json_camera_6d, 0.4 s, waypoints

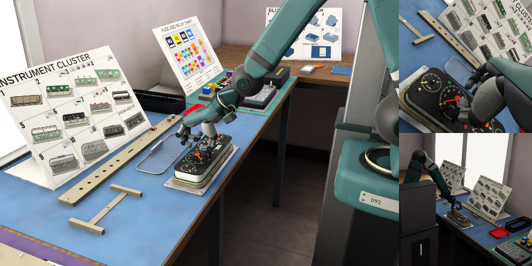R -9 44 945, -4 89 45, -91 -22 34, 11, tips 18 29 107, 17 65 108, 6 43 74. Base. Camera 514, -1 -90 -43
{"arm": {"position": [-0.009, 0.044, 0.945], "rotation": [-0.404, 0.399, -0.823, -0.913, -0.220, 0.342], "gripper": 0.011, "thumb": [0.018, 0.029, 0.107], "index": [0.017, 0.065, 0.108], "middle": [0.006, 0.043, 0.074]}, "base": [0.000, 0.000, 0.000]}

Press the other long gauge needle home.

{"arm": {"position": [-0.022, 0.048, 0.955], "rotation": [-0.405, 0.401, -0.821, -0.907, -0.286, 0.308], "gripper": 0.011, "thumb": [0.018, 0.029, 0.107], "index": [0.017, 0.066, 0.108], "middle": [0.006, 0.044, 0.074]}, "base": [0.000, 0.000, 0.000]}
